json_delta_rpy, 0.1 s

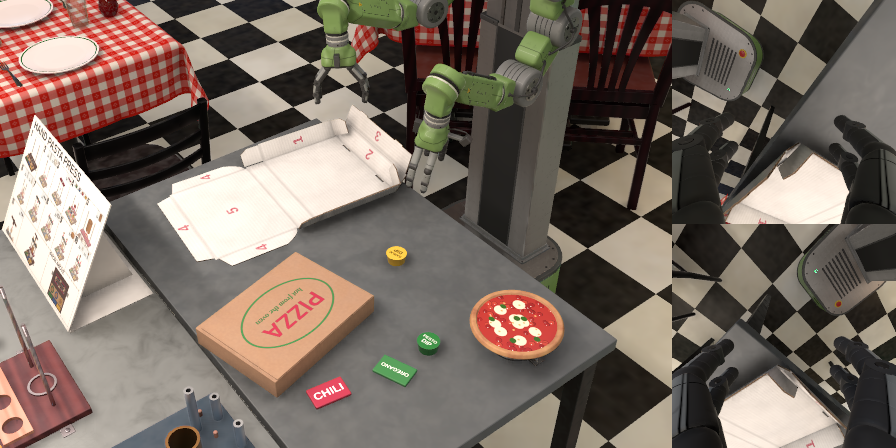R 397 -183 83, 4 13 -99, -75 66 6, 112, tips 19 -64 147, 18 64 146, -18 63 146, -18 -64 146. L 426 202 68, 2 -16 -99, 86 50 -6, 112, tips 18 64 147, 18 -64 146, -18 -63 146, -18 64 147. Base. Camera 1530 1422 1241, -44 -64 -63, -81 58 -3

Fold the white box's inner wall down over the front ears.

{"right": {"position": {"x": 3.2, "y": 6.1, "z": -13.6}}, "left": {"position": {"x": 4.2, "y": -4.1, "z": -8.4}, "grip": 0.88}}
